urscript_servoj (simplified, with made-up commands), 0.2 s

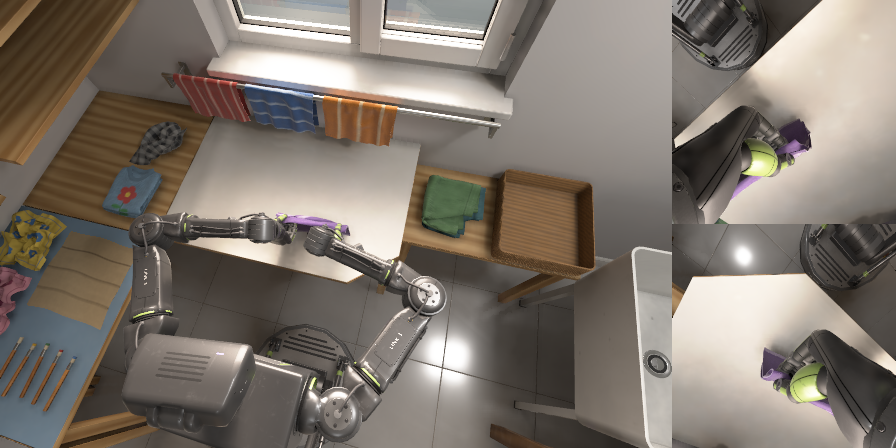R joints 85 29 -84 108 65 -90 -102, 519 -88 898, 86 0 -51, -51 1 -86, 0, tips 13 37 125, 20 51 126, 3 49 125, -13 47 122, -28 49 109. L joints 91 31 -91 110 69 -85 -100, 513 100 897, 85 0 -52, 52 0 85, 0, tips 13 -39 125, 17 -53 126, 4 -53 127, -13 -47 122, -28 -49 109. Torso joints 333. Base. Camera 148 -242 1887, 36 16 -92, 25 -97 -7
right: servoj([1.4798, 0.5102, -1.4702, 1.8928, 1.1294, -1.5624, -1.7779])
right: rq_move(255)
right: set_thumb([0.013, 0.037, 0.125])
right: set_index([0.020, 0.051, 0.126])
right: set_middle([0.003, 0.049, 0.125])
right: set_ring([-0.013, 0.047, 0.122])
right: set_little([-0.028, 0.049, 0.109])
left: servoj([1.5805, 0.5472, -1.5879, 1.9212, 1.2010, -1.4886, -1.7501])
left: rq_move(255)
left: set_thumb([0.013, -0.039, 0.125])
left: set_index([0.017, -0.053, 0.126])
left: set_middle([0.004, -0.053, 0.127])
left: set_ring([-0.013, -0.047, 0.122])
left: set_little([-0.028, -0.049, 0.109])
set_torso([0.333])
set_base([0.000, 0.000, 0.0000])

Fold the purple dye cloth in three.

right: servoj([1.4522, 0.5127, -1.4771, 1.8922, 1.1426, -1.5554, -1.7763])
right: set_thumb([0.019, 0.067, 0.112])
right: set_index([0.019, 0.034, 0.118])
right: set_middle([0.005, 0.042, 0.122])
left: servoj([1.5536, 0.5481, -1.5967, 1.9247, 1.2070, -1.4822, -1.7452])
left: set_thumb([0.018, -0.069, 0.112])
left: set_index([0.020, -0.035, 0.118])
left: set_middle([0.004, -0.043, 0.122])
